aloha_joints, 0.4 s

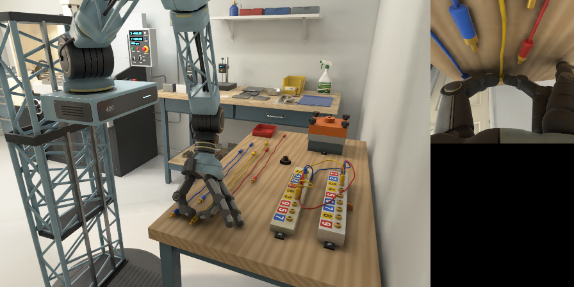R joints 28 54 29 135 74 -55 -76, 501 -154 891, 8 -52 -85, 98 -10 15, 5, tips 0 -18 157, 30 113 167, 0 11 160, -30 110 169. Torso joints 648. Base. Camera 775 -762 1350, -32 88 -35, 94 34 0
[0.497, 0.939, 0.502, 2.354, 1.297, -0.965, -1.334, 0.04, 0.000, -0.018, 0.157, 0.030, 0.113, 0.167, 0.000, 0.011, 0.160, -0.030, 0.110, 0.169, 0.648, 0.000, 0.000, 0.000]

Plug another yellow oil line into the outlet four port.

[0.514, 0.879, 0.531, 2.374, 1.348, -0.958, -1.377, 0.00, 0.000, -0.009, 0.152, 0.030, 0.104, 0.172, 0.000, -0.003, 0.152, -0.030, 0.102, 0.173, 0.650, 0.000, 0.000, 0.000]
